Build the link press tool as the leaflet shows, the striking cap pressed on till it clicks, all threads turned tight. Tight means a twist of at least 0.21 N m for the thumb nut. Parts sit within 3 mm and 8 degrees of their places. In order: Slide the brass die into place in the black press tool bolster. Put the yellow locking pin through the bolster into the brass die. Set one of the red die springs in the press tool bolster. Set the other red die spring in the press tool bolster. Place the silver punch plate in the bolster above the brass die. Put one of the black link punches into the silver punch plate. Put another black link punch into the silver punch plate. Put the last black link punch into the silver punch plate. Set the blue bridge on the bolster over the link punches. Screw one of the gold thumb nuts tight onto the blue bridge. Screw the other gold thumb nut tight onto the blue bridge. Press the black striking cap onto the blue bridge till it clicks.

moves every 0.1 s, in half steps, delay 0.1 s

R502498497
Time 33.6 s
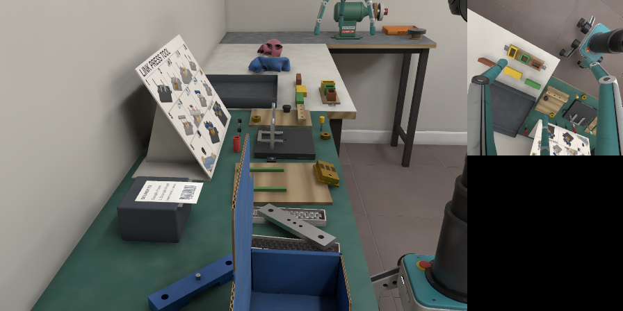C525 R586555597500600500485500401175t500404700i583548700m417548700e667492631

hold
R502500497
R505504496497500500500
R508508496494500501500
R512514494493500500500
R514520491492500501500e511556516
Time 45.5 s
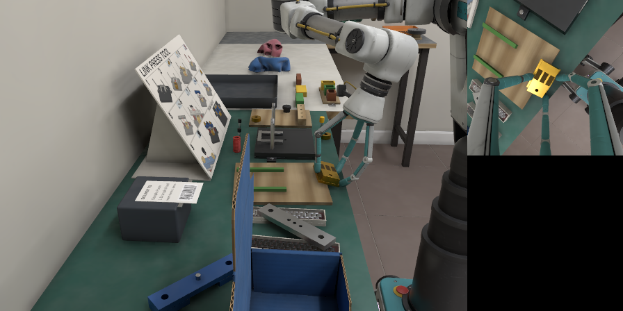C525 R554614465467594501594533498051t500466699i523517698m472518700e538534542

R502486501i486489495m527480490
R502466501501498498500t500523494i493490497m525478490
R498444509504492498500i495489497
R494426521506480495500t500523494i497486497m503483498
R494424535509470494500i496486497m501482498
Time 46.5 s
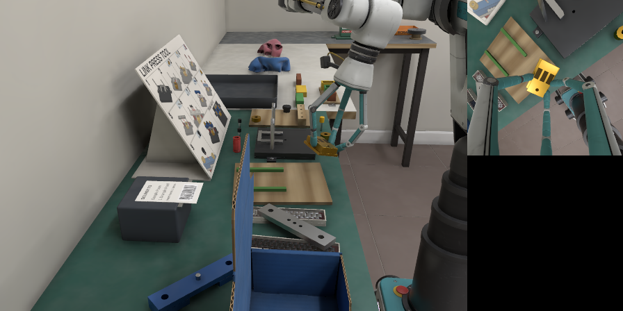C525 R552600476474597500592525530034t500466699i510512696m484513697e547522563

R488492556510454490500e555492583
R488492556510454490500i503485498m500481497e556496579
R487492555509452492500e558498576
R487492555509452492500t500524494i505484498m499481497e559498571
R487492555506452492500e563500567
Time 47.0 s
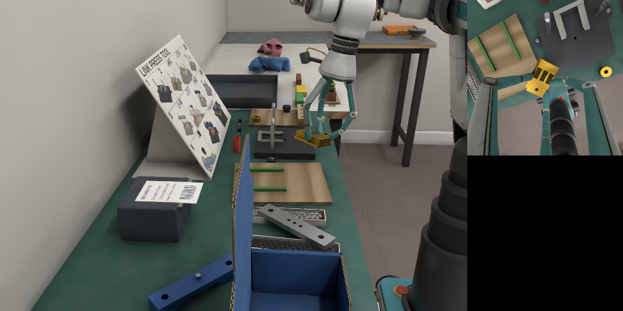C525 R549599489482598499578515561035t500465699i511511696m484512697e558521579

R488492556506452492500e564502565
R488490556506452492500e563502562
R487490555504452491500i504484498m499483498e563504557
R487490555503452492500e561504548
R487492555503452492500e560506547
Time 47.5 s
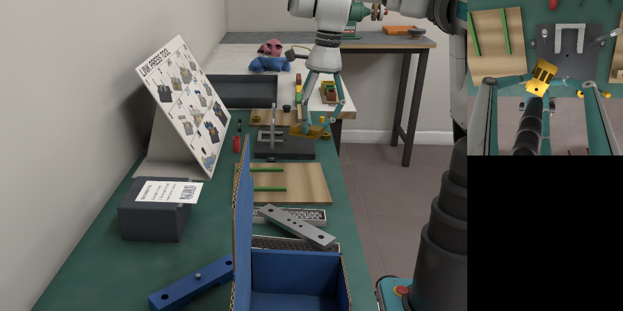C525 R547598501490599498553508585035t500464699i512511696m484512697e570521590

R488492556503452492500e558504543
R488492556502452491500e556506539
R489502552500454493500e550510533
R490518547500460493500e542518527
R492534534501470496500e532522521
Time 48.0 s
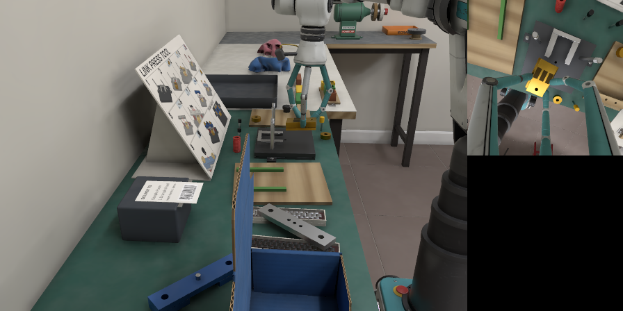C525 R544599514498600496519504598035t500464699i512511696m484512697e580523598

R496542519500482497500e520522513
R500536507e512518507
R501520498e510510507
R502506497
hold
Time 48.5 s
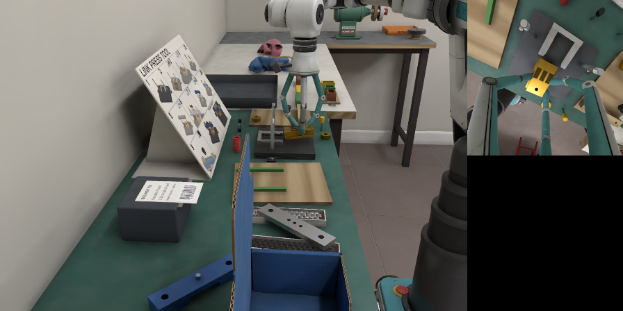C525 R543606517500600496511504599035t500464699i512511696m484512697e582526599

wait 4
Rt500526493m498483497
R501496498
hold
hold
R504500498502502507500
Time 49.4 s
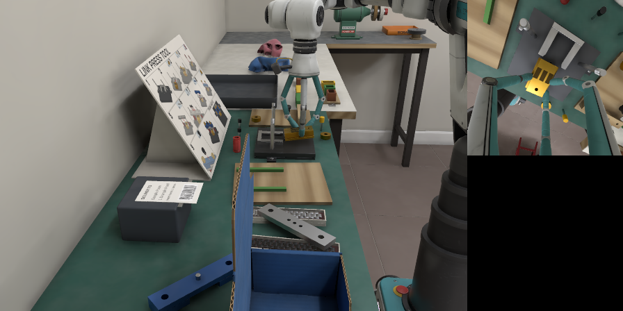C525 R543607517499600496511504599035t500464699i512511696m484512697e582526599

R508504499505506514500
R511508498508508516500
R510510497506506515500
R502508497506504509500
R497506498
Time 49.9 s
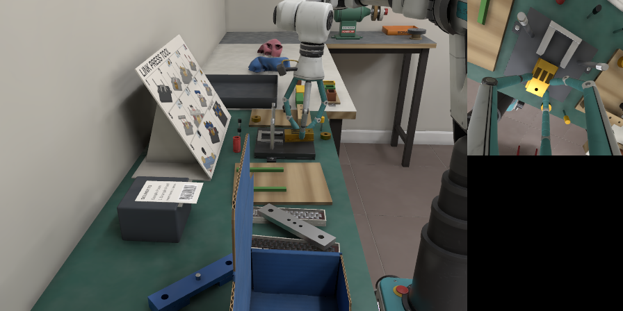C525 R544609517491600500515501599035t500464699i512511696m484512697e582527598

R490502500
R484498501m497484498
R480496500
R480496500
R486496499
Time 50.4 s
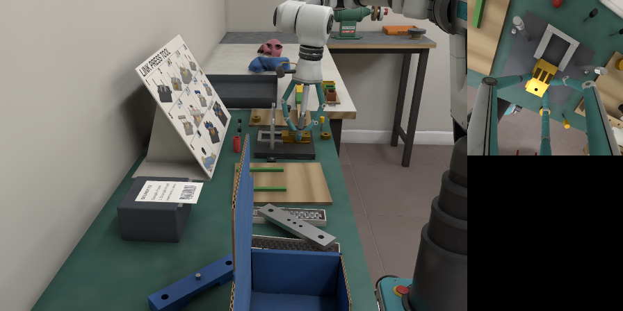C525 R541610517490600501515500599035t500464699i512510696m483512697e581527598

hold
R498498499
hold
hold
R501500498t500520495i500494499m499488499
Rt500507499i501496500m500496500
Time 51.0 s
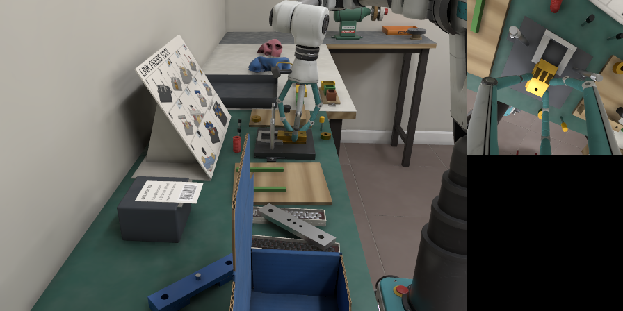C525 R539610517490599501515500599035t500464699i512511696m483512697e580527598

Rt500499500i501500500m499500500
Rt500499500i502500500m499500500
R502498497t500499500i503500500m498501500
Rt500498500i503501500m497501500
Rt500496500i508503501m492503501
Rt500496501i517506503m485506502
Rt500498500m484506502
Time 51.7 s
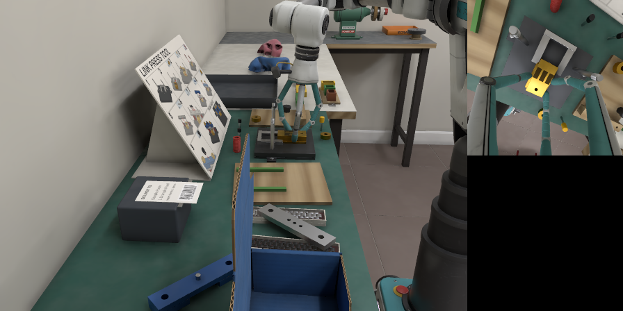C525 R539610517490599501515501599051t500458699i522515697m477515697e580527598

Rt500501500i510503502m484506502
Rt500503500m487505502
Rt500504501m499500501
Rt500504500i502501501m505498500
R501496498i503501501m506498500
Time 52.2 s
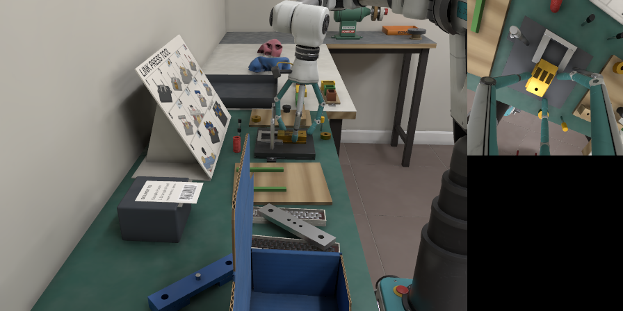C525 R540610517490599501515500599064t500461700i531518699m464520700e580527598

R501492498t500501500
R498484499499500492500
R500474497498500486500t500501500
R506472492498500483500i499500500
R520478487498498486500t500502500
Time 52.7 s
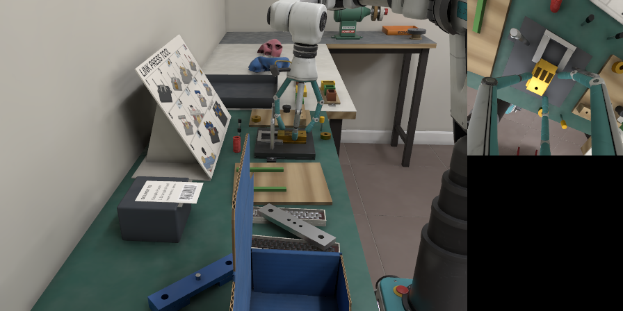C525 R540607517495600500515500599063t500462699i533519700m467519699e579526597

R544486478499496492500
R564492468501494496500t500499500e499494502
R579496461501494498500t500499500e494494495
R581500461501494498500
R567508467500496500500
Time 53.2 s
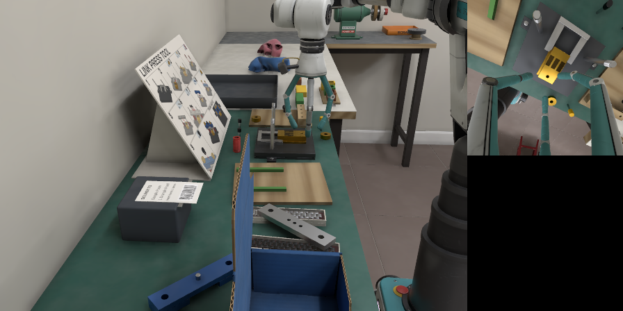C525 R551605512500600500512500599062t500462700i532519700m467519699e577525596

R548516476500496500500
R522522487
R500522493
R481516498
R472508501
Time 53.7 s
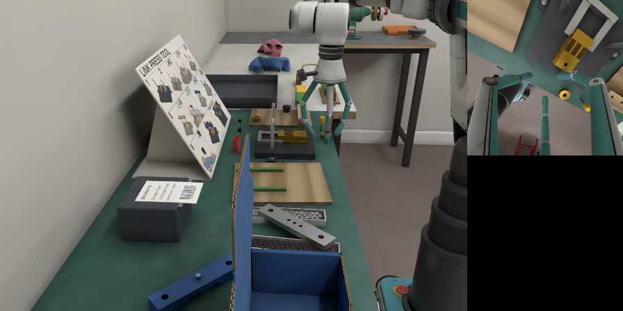C525 R557609509500600500510500600062t500462700i532519700m467519699e575527594

R466502502
R462500501i505500501
R460500503i508500501
R463500503i509501501
R469500502i511501501
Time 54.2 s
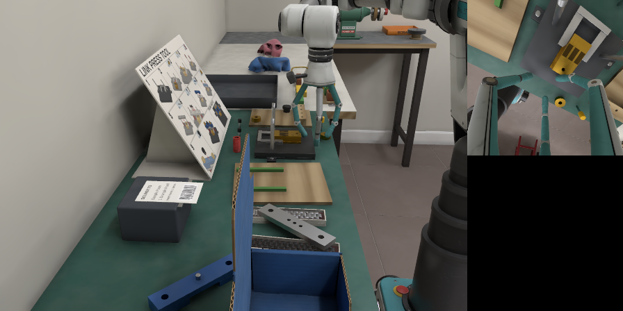C525 R550610509500600500510500599058t500462700i526518699m467519699e574528594

R474500501i512501501
R483500500i512501501
R490498497i511501502
hold
hold
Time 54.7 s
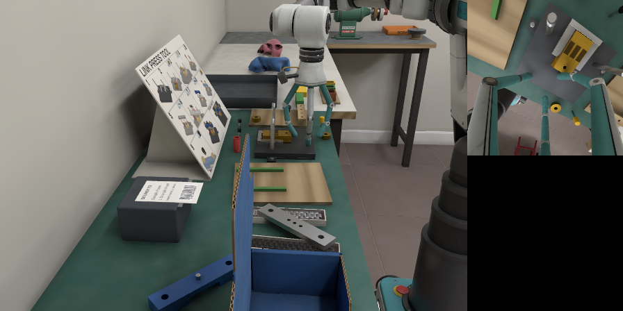C525 R546610510500600500510500599062t500462700i532518699m467519699e574528593

Ri508501501
R498500499
hold
Ri507501500
hold
Ri506501500
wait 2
R505498496t500506500i497498501m505497500
R511496498t500511500i491495500m510494500
R514480501t500512500i490494500m510494500
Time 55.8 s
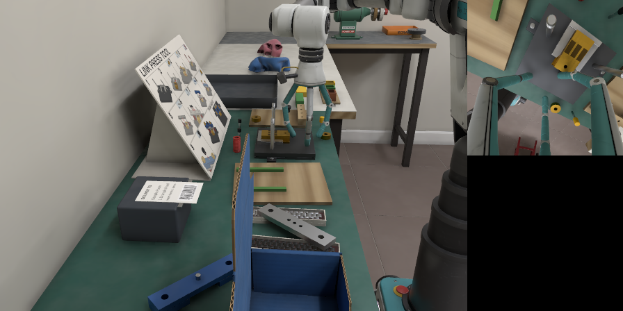C525 R546610510500600500510500599057t500466700i532518700m470517700e574528593

R514464508t500511500i489494500m510494500e522480517
R521454528t500505500i495498500m504497500e546476532
R531456553t500503500i495498500m503498500e576478549
R542458581t500504499i495497499m505497499
R551458598t500511497i487492496m513493496
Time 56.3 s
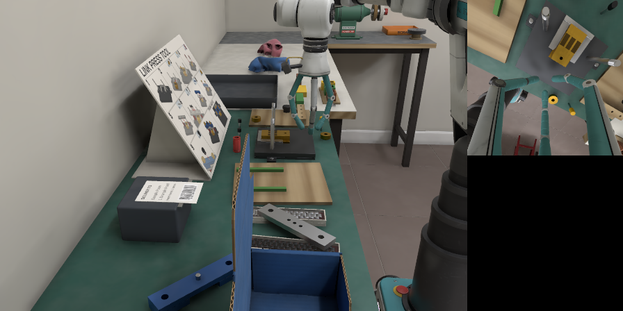C525 R550603516500600500510500600030t500479699i519511700m481510699e584524600

R554460605t500499500i499500500m500501500
R553464599t500496501i504502501m496503501
R543478582
R532494561
R519514534
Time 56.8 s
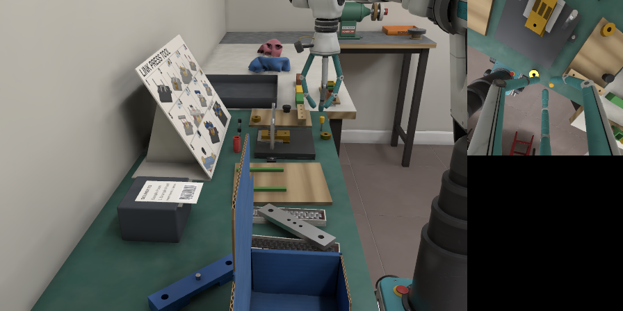C525 R561596536499600499510501600027t500480699i517510699m483510699e612524610

R509528514
R505524504
R503514500
hold
hold
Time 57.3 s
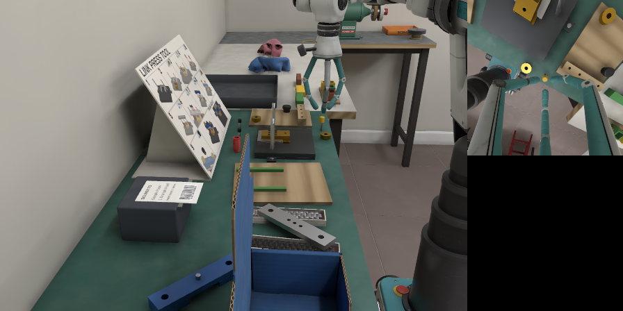C525 R562600540500600500510500600027t500480699i518510699m483510699e615525611

R500500497
hold
hold
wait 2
R500508497
R500518497500498500500
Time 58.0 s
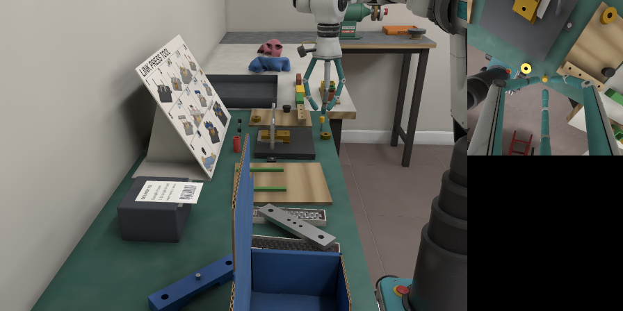C525 R562601540500600500510500600027t500480699i518510699m483510699e615526611

R500526497
R501528498
R501528498
R501526498
hold
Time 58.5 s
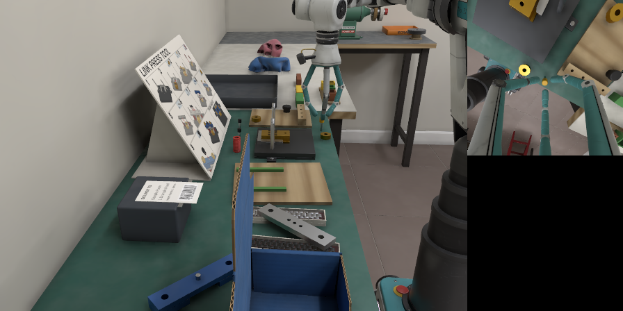C525 R562607540500600500509500600027t500480699i518510699m483510699e614527610

R502508497
hold
hold
hold
Rt500502500i498499500m501499500
Rt500504500i496498500m503498500
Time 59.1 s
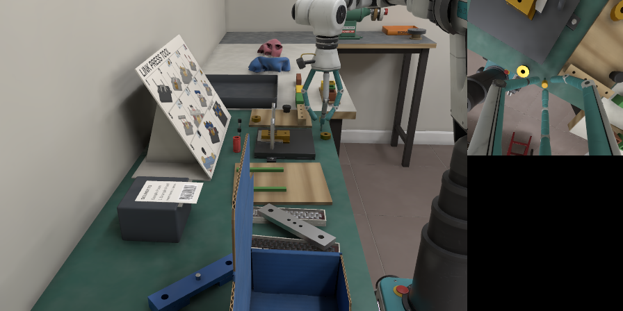C525 R562608540500600500509500600025t500481699i517509699m484510699e614528610

hold
Rt500504500i496498500m503498500
Rt500504500i497498500m503498500
Rt500504500i497498500
Rt500504500i497498500m503498500
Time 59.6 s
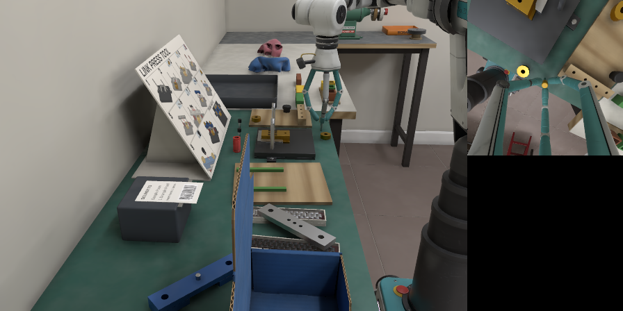C525 R562608540500600500509500600013t500488699i511506699m488507699e614528610

Rt500504500i497498500m503498500
Rt500499500i500501500m499500500
Rt500504499i494497498m505497498
Rt500509496i488493495m512493495
Rt500514495i483490493m517490493
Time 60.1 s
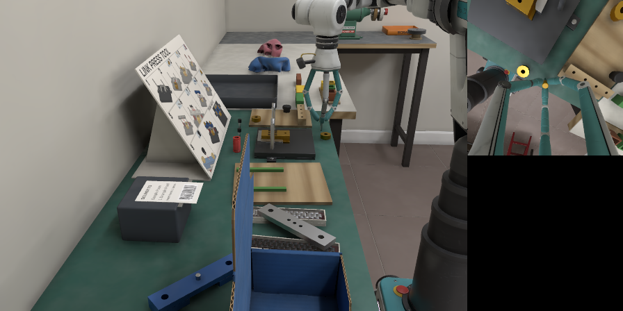C525 R562608540500600500509500600009t500490699i509506699m489506699e614528610

R501494498t500512495
R500480497t500511496
R499460494
R488438486e490478500
R475422474
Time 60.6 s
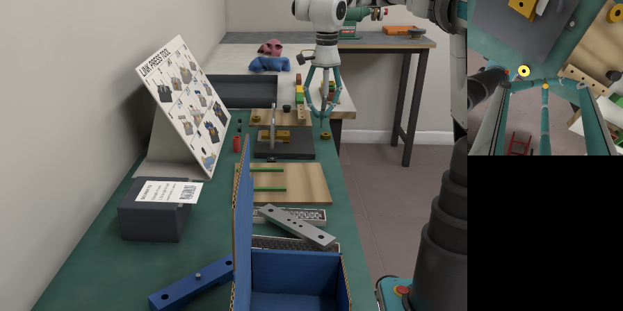C525 R561603539500600500509500600008t500491698i509505699m489506699e614526610

R449426455
R432440437
R417458423
R411468419
R413472420
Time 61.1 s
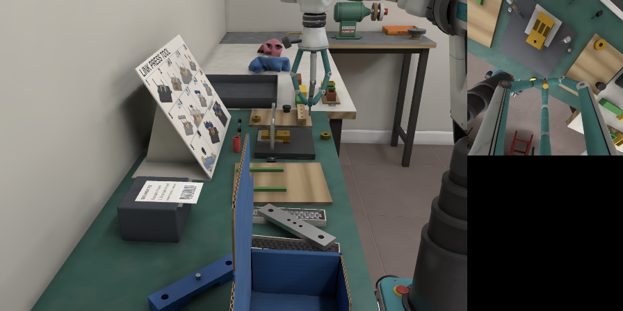C525 R547592527500600500509500600008t500491698i509505699m489506699e591520603

R419478425
R434490438m517492493
R452506454
R473522472e476506485
R490530487e492510494
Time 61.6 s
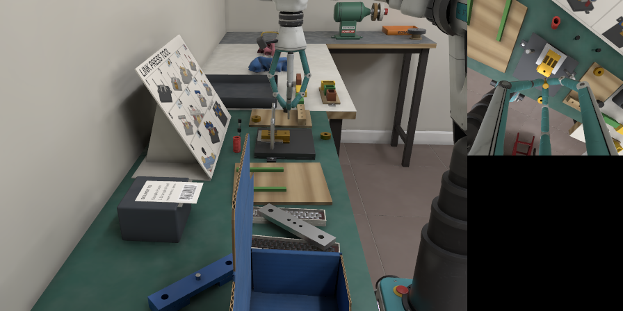C525 R533591516501600500509500600008t500491698i509505699m490506699e575519593

R498524496e503508502
R501514498i483492492
hold
R502500497
hold
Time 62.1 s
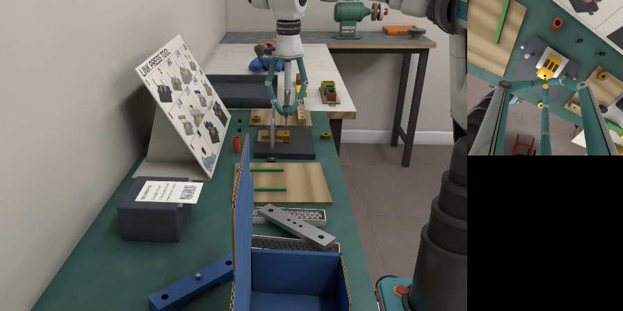C525 R533594515500600500509500600008t500491698i509506698m490506699e574520593

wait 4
R501504496503498500500
R499508494506498499500
R498514493
R498516493
R501518496
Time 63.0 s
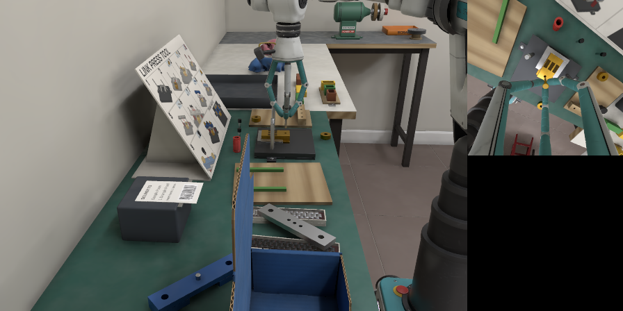C525 R532596515501600502508498600008t500491698i509506698m490506699e572520592

R502516497
R502516497
R502514497
R501516498
R501518498
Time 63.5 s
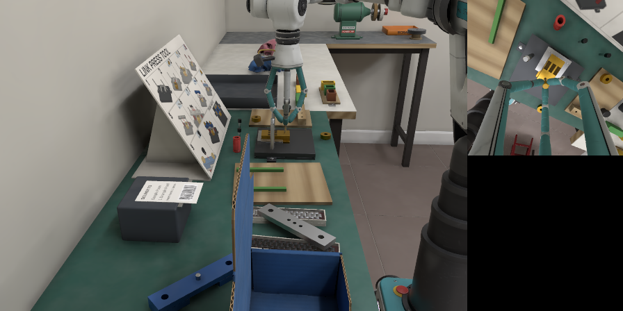C525 R532600514500600502508498600008t500491698i509506698m490506699e572522592

R501522498
R502522497
R502522497
R501518498
R501512498
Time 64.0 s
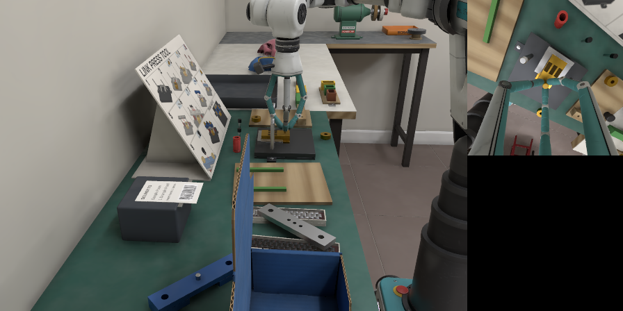C525 R532605514501600502508498600008t500491698i509506698m490506699e572525592

hold
hold
Rt500510497i483492494m518491493
hold
hold
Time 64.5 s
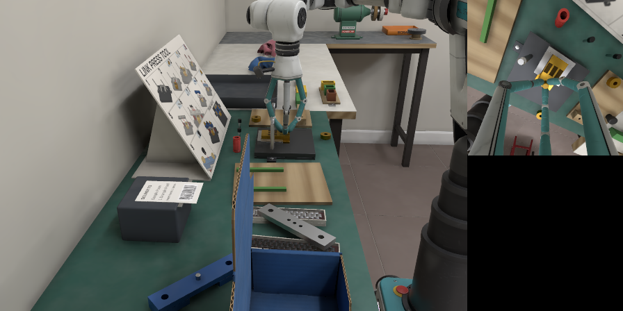C525 R532606515500600502508498600008t500491698i509506699m490506699e572525592

Rt500505499i491496497m509496497
Rt500500499i500500499m500500501
Rt500499500i501500500m499500500
Rt500499500i501501500m499501500
Rt500498500i501501500m499501499
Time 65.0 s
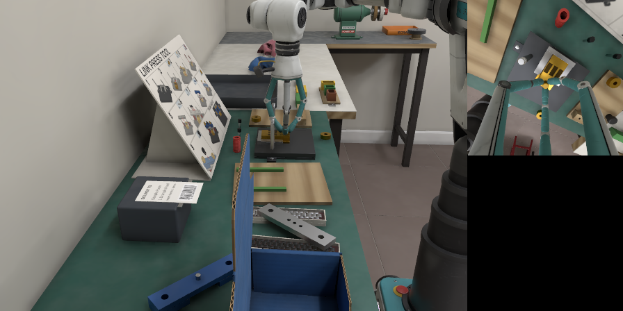C525 R532606515500600502508498600012t500489699i511507699m488507699e572525592

Rt500497500i502501500m498501500
Rt500490500i507504500m493504500
Rt500490500i508504500m493504500
Ri507503500
Rt500497500m498501500
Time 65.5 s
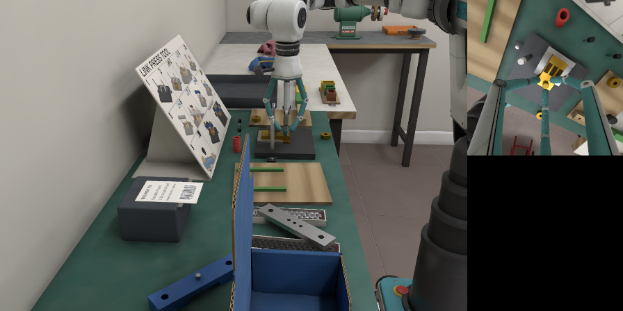C525 R532606515500600502508498600032t500478699i519511699m481511699e572525592

Rt500498501
Rt500499501
R501488498
R501470498
R498446496
R489424494
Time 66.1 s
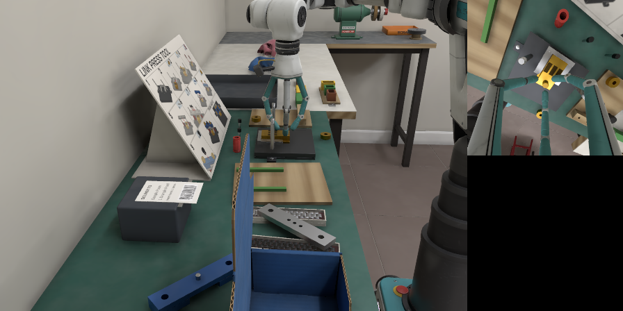C525 R532602515500600502508498600034t500476700i521511699m480512699e572523592

R470420490e490464490
R444432485e475464476
R416454482
R397476478497500500500
R388492476
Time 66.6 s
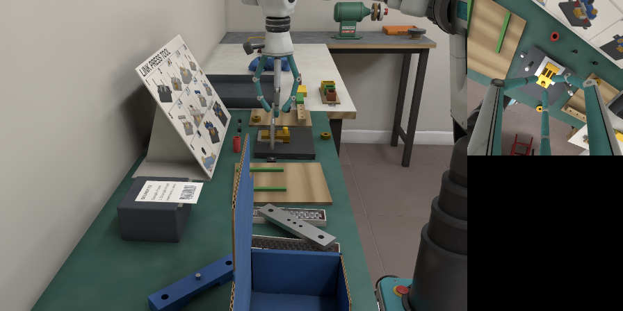C525 R522591513501600502508498600034t500476700i521511699m480512699e566517586

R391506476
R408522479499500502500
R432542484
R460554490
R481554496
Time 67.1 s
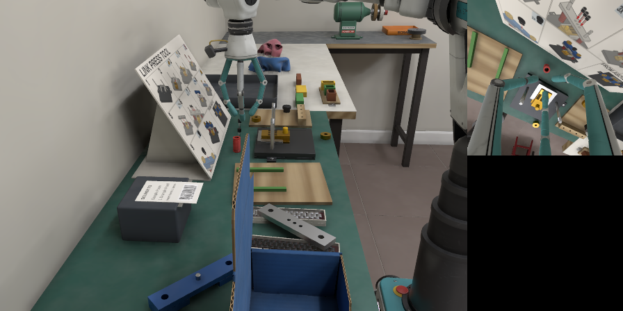C525 R502595508501600500508499600034t500476700i521511699m480512699e557521577

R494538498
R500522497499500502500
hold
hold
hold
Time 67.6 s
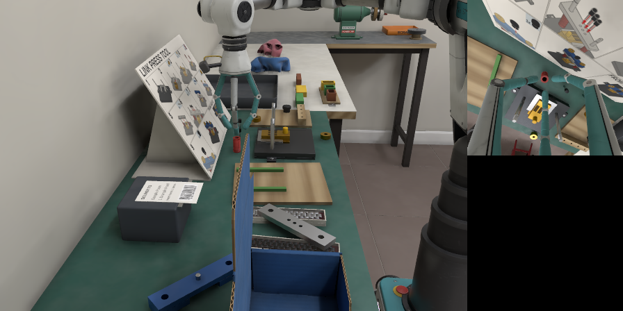C525 R500602508500600500508500600034t500476700i521511699m480512699e556524577

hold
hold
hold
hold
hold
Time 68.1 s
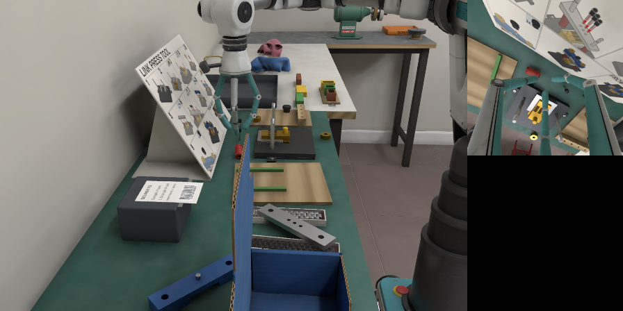C525 R500602508500600500508500600034t500476700i521511699m480512699e556524577

hold
R504484495
R504472488500498500500
R503478470502494501500
R503498450502488501500
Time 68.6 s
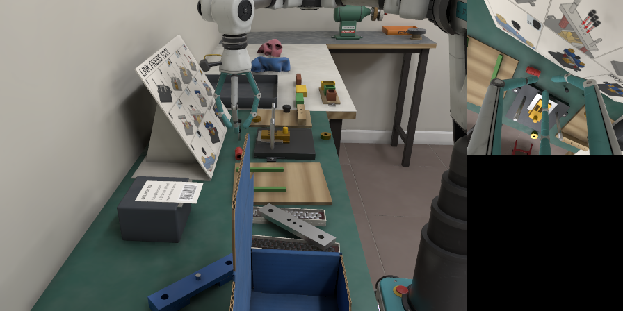C525 R500599507500600500507500600034t500476700i521511699m480512699e556523576

R503524435502486501500
R506542432500486500500
R505548449500490500500e480520473
R503546472
R501532488
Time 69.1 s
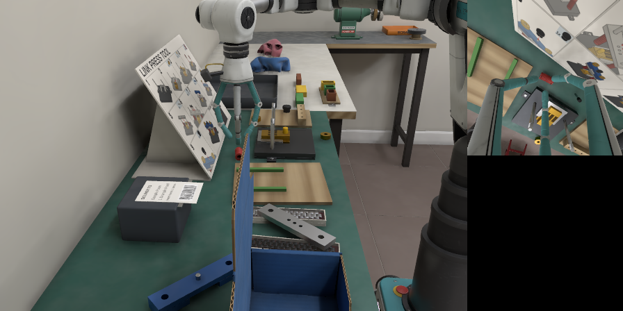C525 R501606496500600500499500600034t500476700i521511699m480512699e550526568

hold
R501506498
hold
hold
hold
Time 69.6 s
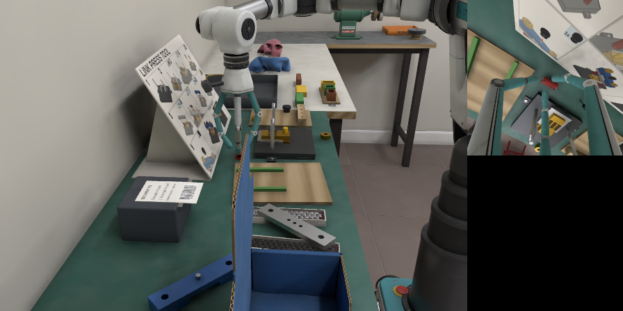C525 R501609495500600500498500600034t500476700i521511699m480512699e550527568

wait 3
R504506495500498500500
R506514492
R506520492
R504520495
R502520497
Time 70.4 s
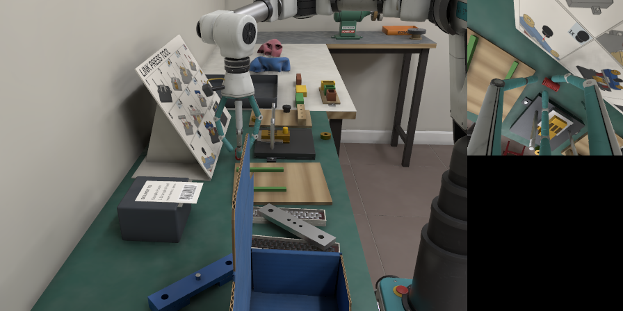C525 R501612495500600500498500600034t500476700i521511699m480512699e550528568

R501518498
R501514498
hold
R502502497
hold
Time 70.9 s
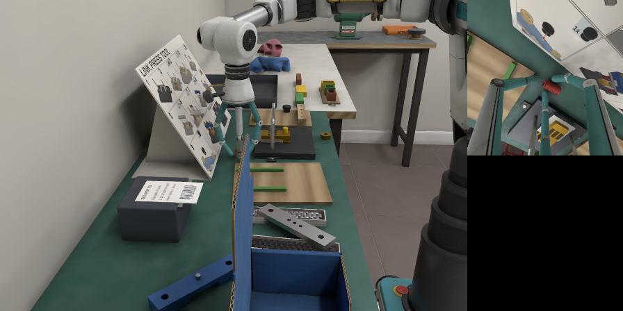C525 R501615495500600500498500600034t500476700i521511699m480512699e550530568

hold
hold
R501498498
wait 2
Rt500505500i496498501m503498501
hold
Rt500505500i496498500m504498500
Rt500502499i497498499m503498499
Rt500506498i492495497m508495497
